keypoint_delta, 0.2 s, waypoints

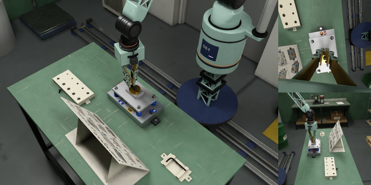R -56 1045 1000, -1 100 1, 91 0 41, 11. Base. Camera 1198, -1 75 66, 100 1 0

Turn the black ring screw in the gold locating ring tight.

R503500501511500512494500489 B500500500
